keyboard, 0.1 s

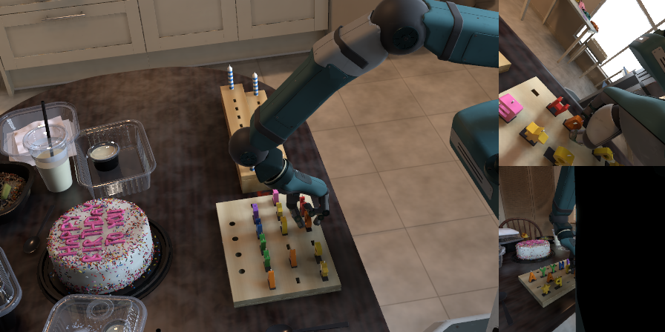R 70 972 998, 2 99 -12, 99 0 15, 8, tips 15 31 124, 15 63 125, 6 44 74. Base. Camera 1016, -4 63 77, 100 6 0

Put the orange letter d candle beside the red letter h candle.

> x6
